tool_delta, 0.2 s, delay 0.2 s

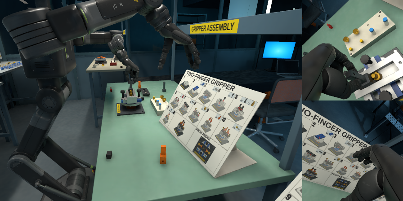R 89 100 605, 0 100 0, 98 0 20, 96, tips 15 -12 123, 21 106 124, 4 106 125, -13 107 122, -28 104 102. L -119 265 1019, -14 99 -1, -97 -14 -21, 2, tips 16 -35 124, 17 -59 125, 7 -45 62, -10 -43 56, -22 -42 51. Base. Camera 429, 0 35 94, 100 0 0

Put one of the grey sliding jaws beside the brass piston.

R500500500500500500500 L500498503500499500498t501486495i501515494m500500500r500500500l501501500 B500500500
